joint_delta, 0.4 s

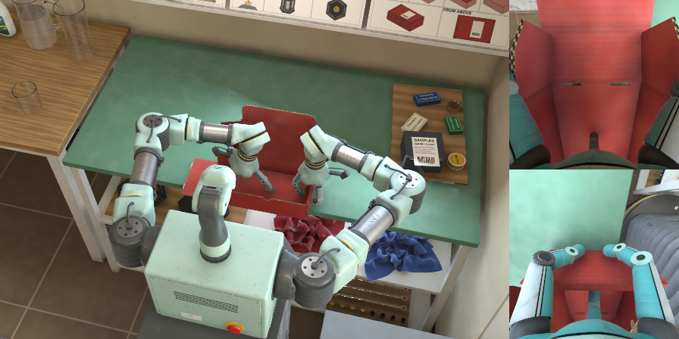R joints 85 34 -90 105 -129 107 64, 483 -149 32, 0 -1 -100, -88 47 -1, 37, tips 0 -25 147, 21 12 146, -26 15 148. L joints 86 18 -95 97 -139 122 68, 476 90 23, -1 24 -97, 86 49 12, 142, tips 0 109 127, 96 -56 128, -96 -56 128. Torso joints 265. Base. Camera -618 -270 1553, 59 16 -79, 25 -97 -1

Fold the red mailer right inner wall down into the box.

R500500500499500500499493t500505500i496498500m504498498 L498494489492500503493500t500498501i499501501m504501503 B500500500
